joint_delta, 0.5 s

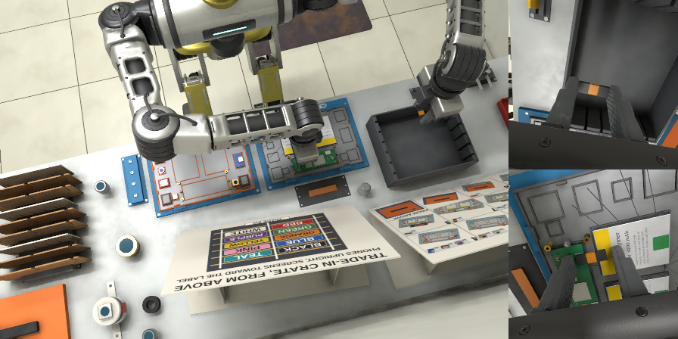R joints 102 -3 -99 88 -77 80 0, 361 100 23, 0 0 -100, -100 0 0, 41. L joints 125 81 -110 110 -80 102 -62, 362 395 99, 0 0 -100, 100 -1 0, 33. Torso joints 232. Base. Camera 668 -67 989, -29 5 -96, 25 97 -2

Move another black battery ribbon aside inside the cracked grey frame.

R494502494503492492502489 L500500500500500500500496 B500500500
